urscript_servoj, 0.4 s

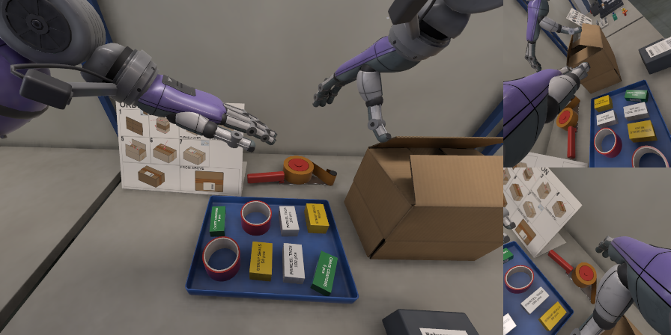R joints 146 53 -98 109 94 -73 40, 500 -154 337, -9 1 -100, 94 33 -8, 96, tips 16 -36 106, 21 129 107, 4 130 108, -13 131 104. L joints 114 55 -66 120 106 -68 -6, 419 72 307, 3 -10 -99, -29 95 -10, 30, tips 56 -104 75, 26 -144 96, 4 -154 102, -18 -144 98. Torso joints 434. Base. Head 2 40. Camera 170 2 506, 77 2 -64, 3 -100 0
servoj([2.5476, 0.9295, -1.7090, 1.9084, 1.6431, -1.2665, 0.6916]) # right
rq_move(0) # right
set_thumb([0.016, -0.036, 0.106]) # right
set_index([0.021, 0.129, 0.107]) # right
set_middle([0.004, 0.130, 0.108]) # right
set_ring([-0.013, 0.131, 0.104]) # right
servoj([1.9931, 0.9522, -1.1475, 2.0911, 1.8428, -1.1792, -0.1060]) # left
rq_move(176) # left
set_thumb([0.056, -0.104, 0.075]) # left
set_index([0.026, -0.144, 0.096]) # left
set_middle([0.004, -0.154, 0.102]) # left
set_ring([-0.018, -0.144, 0.098]) # left
set_torso([0.434])
set_base([0.000, 0.000, 0.0000])
set_head([0.0287, 0.6983])

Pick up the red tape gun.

servoj([2.5477, 0.9326, -1.7088, 1.9099, 1.6434, -1.2663, 0.6903]) # right
set_thumb([0.016, -0.036, 0.107]) # right
servoj([1.9944, 0.9503, -1.1481, 2.0923, 1.8409, -1.1792, -0.1026]) # left
set_index([0.026, -0.143, 0.097]) # left
set_ring([-0.018, -0.145, 0.097]) # left
set_base([0.007, 0.043, -0.0135])
